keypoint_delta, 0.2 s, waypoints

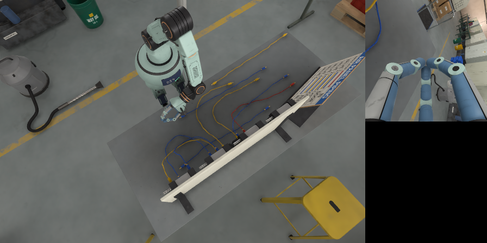R -193 1074 440, -73 40 -55, -68 -47 57, 4, tips 0 -10 147, 8 5 147, -9 5 147. Base. Camera 2083, -8 93 36, 100 8 0

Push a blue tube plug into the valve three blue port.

R510491505516509486484487514t500488500i511507500m489507500 B500500500
